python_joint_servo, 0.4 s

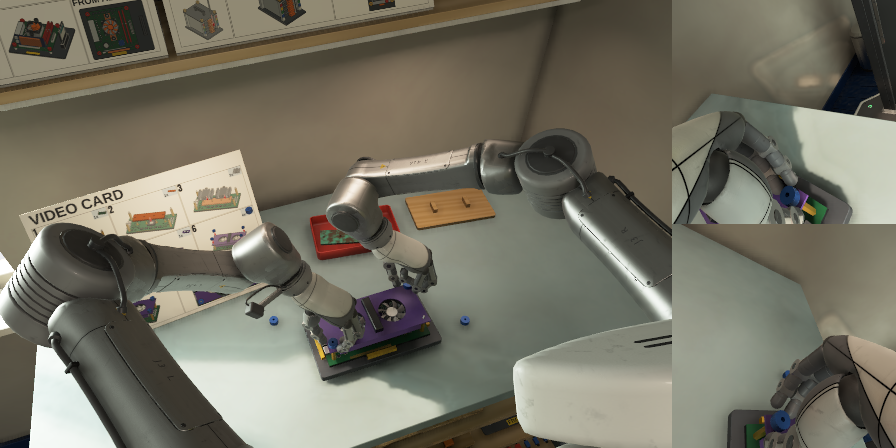R joints 91 23 -102 60 -78 103 -8, 607 -85 903, 0 1 -100, -51 -86 0, 23, tips 15 32 134, 25 71 135, 7 70 135, -11 45 64. L joints 96 49 -126 95 -19 43 69, 528 97 904, 0 1 -100, 51 86 0, 20, tips 16 -33 134, 25 -69 135, 7 -70 135, -11 -47 60. Torso joints 731. Base. Camera 33 224 1734, 67 -19 -72, -31 -95 -3
right.servo_j([1.585, 0.402, -1.784, 1.052, -1.355, 1.791, -0.147])
right.gripper.move(0.023)
right.move_thumb(0.015, 0.032, 0.134)
right.move_index(0.025, 0.071, 0.135)
right.move_middle(0.007, 0.070, 0.135)
right.move_ring(-0.011, 0.045, 0.064)
left.servo_j([1.678, 0.854, -2.196, 1.652, -0.335, 0.742, 1.211])
left.gripper.move(0.020)
left.move_thumb(0.016, -0.033, 0.134)
left.move_index(0.025, -0.069, 0.135)
left.move_middle(0.007, -0.070, 0.135)
left.move_ring(-0.011, -0.047, 0.060)
torso.move(0.731)
base.move(0.000, 0.000, 0.000)

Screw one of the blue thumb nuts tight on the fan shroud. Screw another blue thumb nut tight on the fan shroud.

right.servo_j([1.717, 0.489, -1.877, 1.484, -1.732, 1.520, -0.652])
right.gripper.move(0.024)
right.move_thumb(0.015, 0.031, 0.134)
right.move_ring(-0.011, 0.043, 0.071)
left.servo_j([1.751, 0.971, -2.339, 2.056, -0.142, -0.113, 1.750])
left.gripper.move(0.023)
left.move_thumb(0.016, -0.031, 0.134)
left.move_middle(0.007, -0.071, 0.135)
left.move_ring(-0.011, -0.044, 0.070)
